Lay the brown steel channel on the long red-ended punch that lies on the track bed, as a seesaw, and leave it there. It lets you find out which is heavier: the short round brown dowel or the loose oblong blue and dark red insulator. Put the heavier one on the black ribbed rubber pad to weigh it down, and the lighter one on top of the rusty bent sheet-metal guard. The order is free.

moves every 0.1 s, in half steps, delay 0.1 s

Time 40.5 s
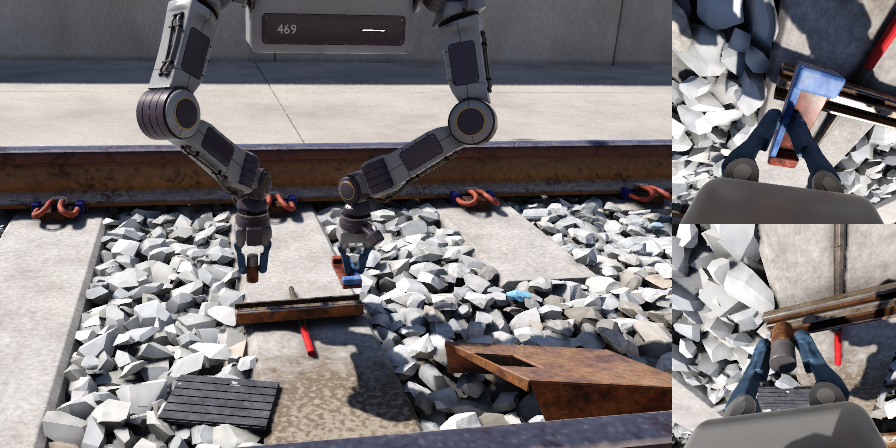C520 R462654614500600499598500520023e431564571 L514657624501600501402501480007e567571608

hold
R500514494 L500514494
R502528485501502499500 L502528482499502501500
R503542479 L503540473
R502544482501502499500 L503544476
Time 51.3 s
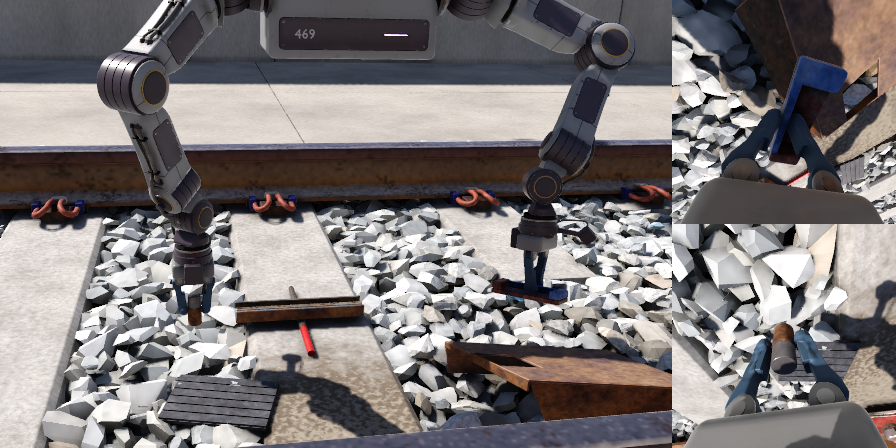C520 R441655566500600500598500520023e424546542 L595637563499598481435485425007e621535602

B555515501
B549514500
B540511500
B529508500
B516504500
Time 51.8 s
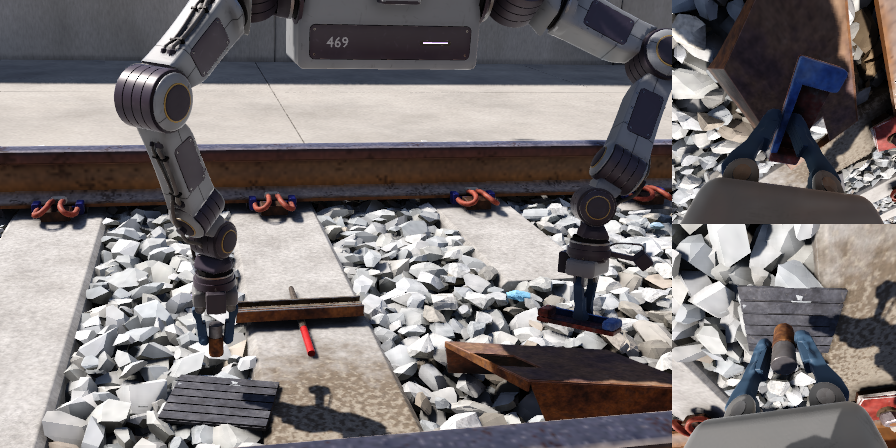C520 R455655539500600500598500520023e439546512 L609637536500598481436485425007e636535573

hold
hold
hold
hold
hold
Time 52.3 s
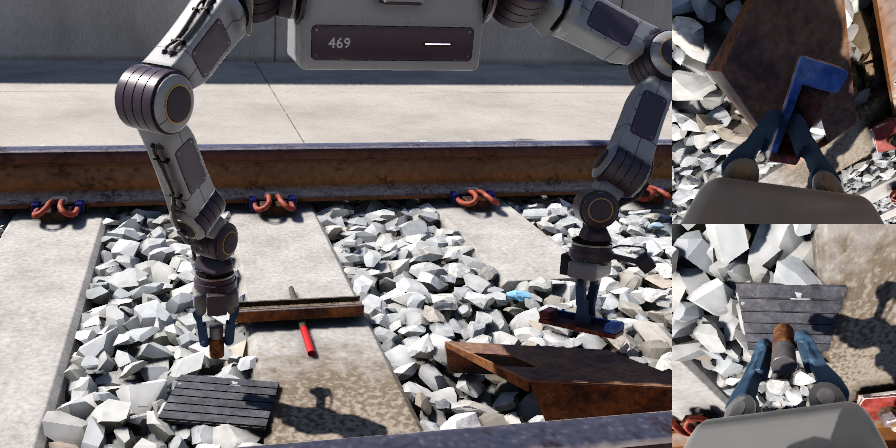C520 R454655541500600501598500520023e439546512 L608637537499598481436485425007e636535572

hold
hold
hold
hold
hold
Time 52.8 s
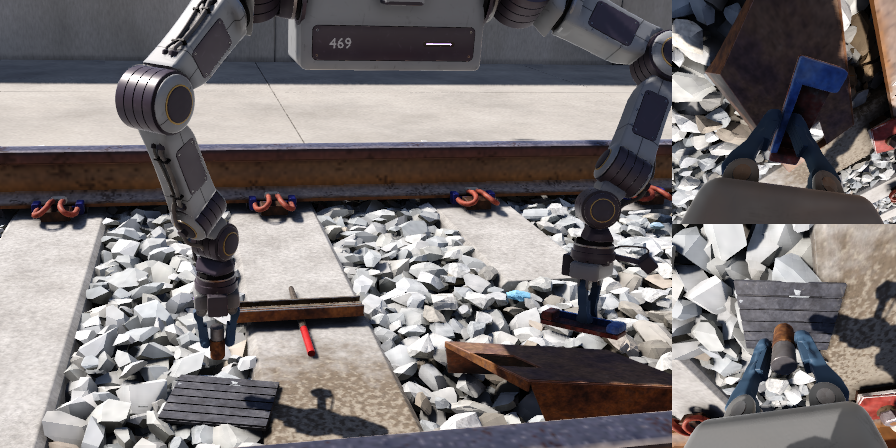C520 R454655540500600501598500520023e439546511 L608637537499598481436485425007e636535572

hold
R501514489 L506514495
R501530483500502500500 L509528492500502500500
R501548477 L512542489
R503554476499502501500 L514546485500504500500
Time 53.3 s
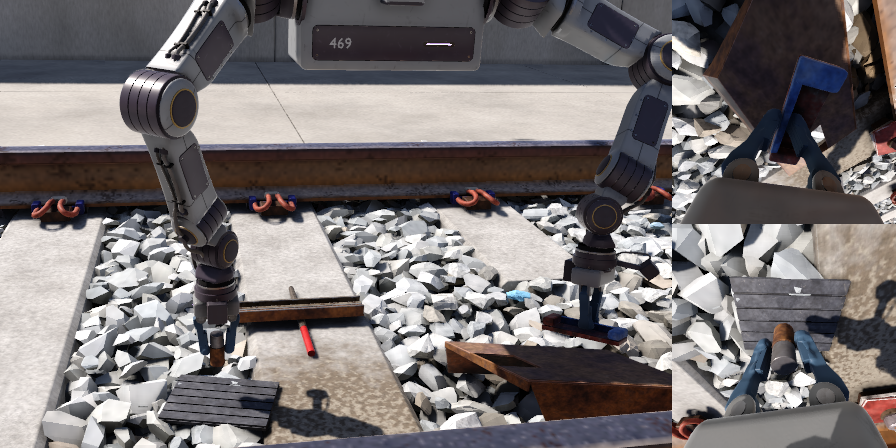C520 R454660537500600501598500519023e442549512 L609642535499598481435485425007e635537570

R504554480499502501500 L509546486
R502550487 L506542489
R500540494 L503536495
R499532499 L502528496
R500522500 L500520497
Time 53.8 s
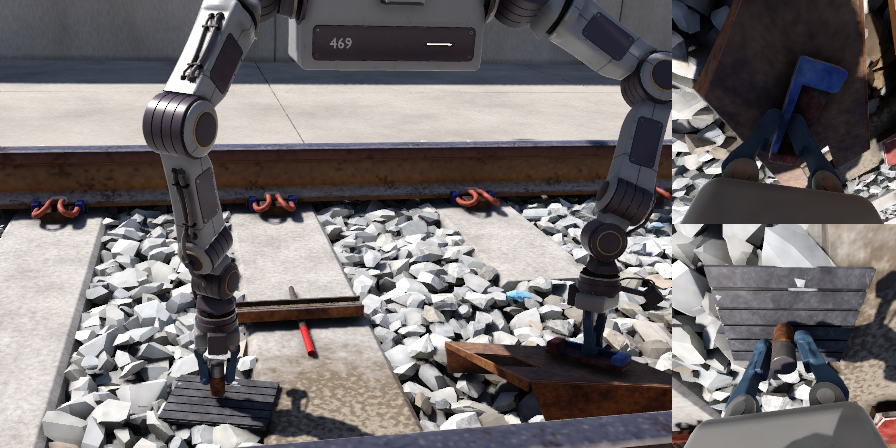C520 R455670534500600500598500519023e446556517 L611650533499598482434485426007e631543567

R501514499 L500512497
hold
hold
R499500499
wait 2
R499498499 L499500499
hold
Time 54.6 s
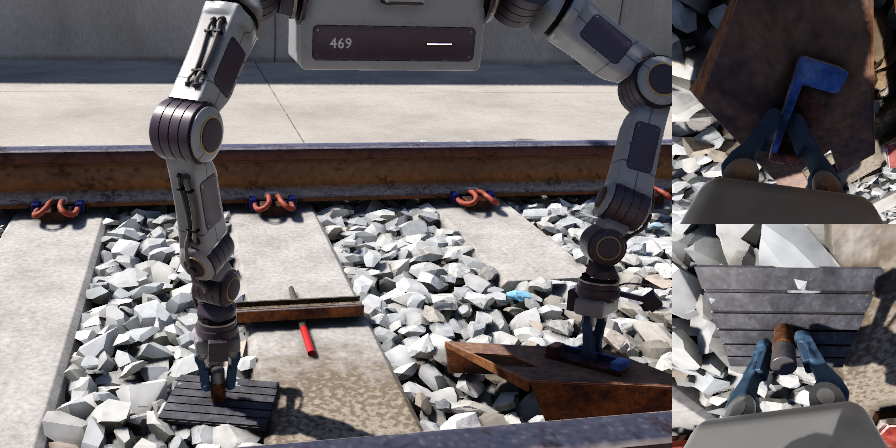C520 R455673534500600500598500519023e448558519 L611652533499598482434485426007e630544566

hold
hold
R500500500500500500536 L499500499500500500529
hold
hold
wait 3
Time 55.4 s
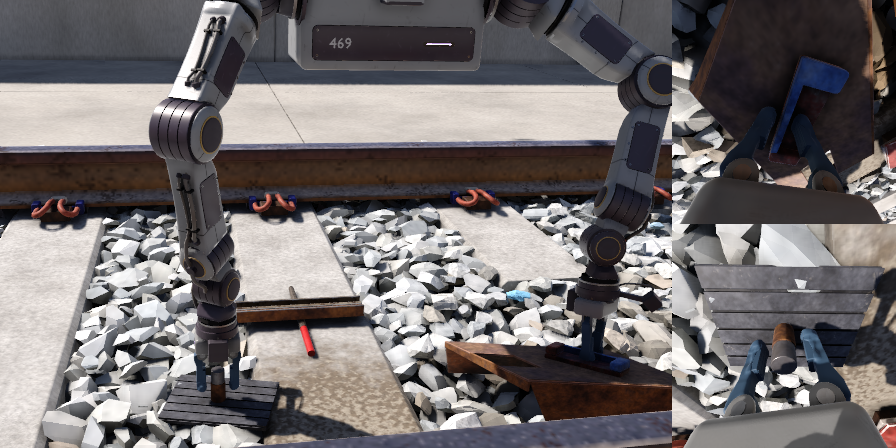C520 R455672534500600500598500519041e448558519 L611652533499598481434485426023e630544566

hold
hold
R499498499 L500500500
R499482499 L500486503
R497460500 L500464506
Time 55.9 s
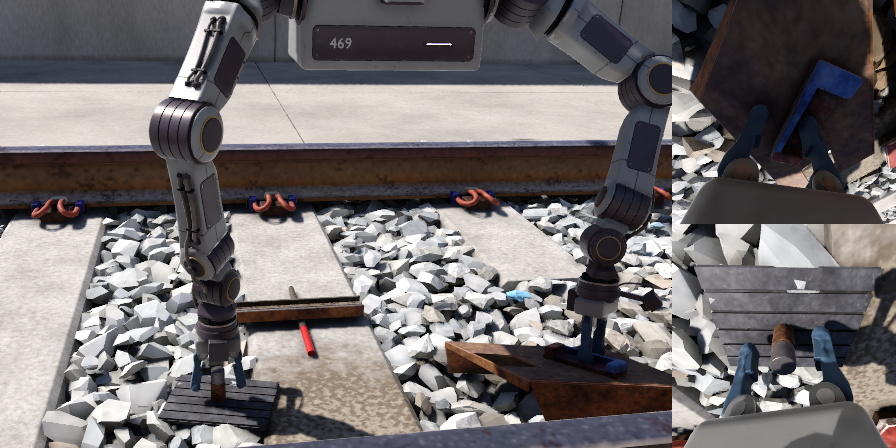C520 R455672534500600500598500519060e448558518 L611651533499598481434485426036e631544566

R500424500 L501428513507500499500
R504392499 L497396521517500498500
R517384498 L487388522523498499500
R533398498 L476398518524498500500
R538430498e487454477 L471428512521500500500
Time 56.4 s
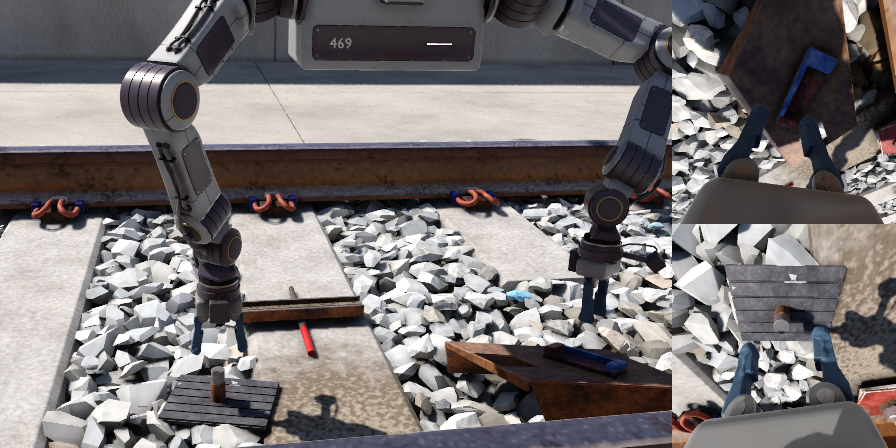C520 R457651534500600500598500519060e441542508 L609631537500600492435494425036e637531569

R536458498e497476487 L474456510516500500500
R524482500e502490493 L481480506510500499500
Re504496496
L497498500
hold
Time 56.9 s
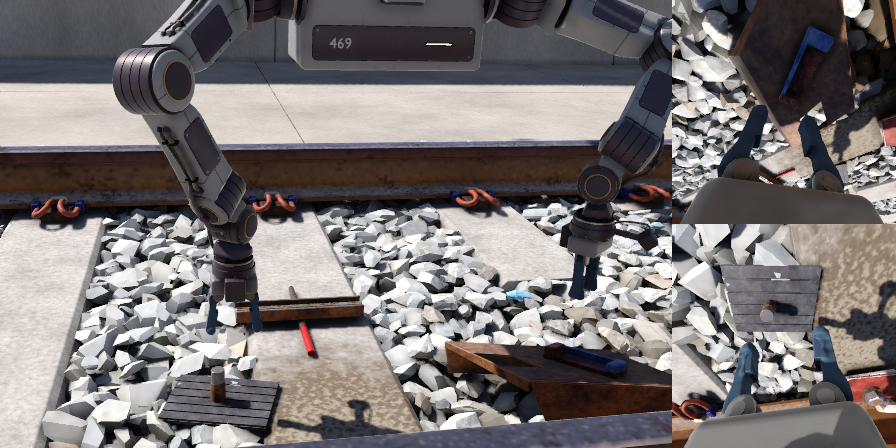C520 R462645534500600500598500519060e440539506 L605625538500600499435499424036e637530567

hold
hold
hold
hold
hold
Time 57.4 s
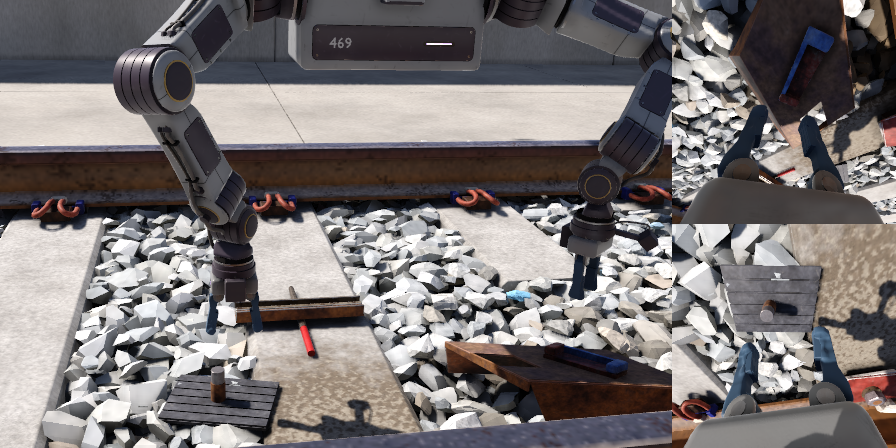C520 R462645534500600500598500519060e441539506 L605625538500600499435500424036e637530567

hold
hold
hold
hold
hold
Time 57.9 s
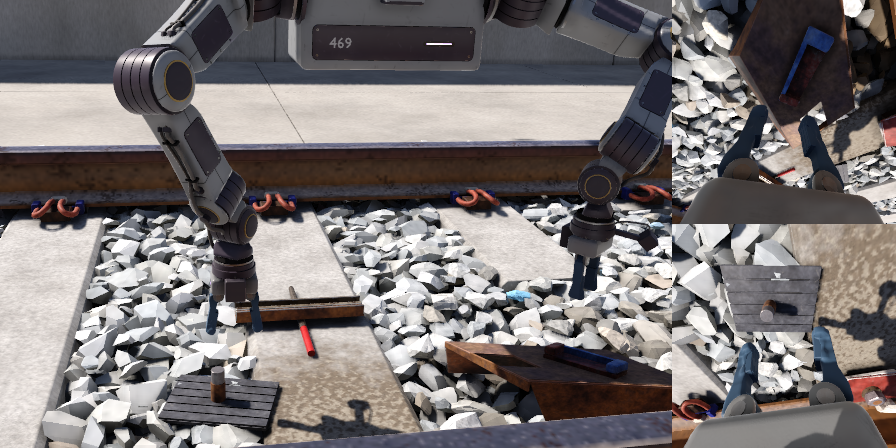C520 R462645534500600500598500519060e441539506 L605625538500600499435500424036e637530567

done
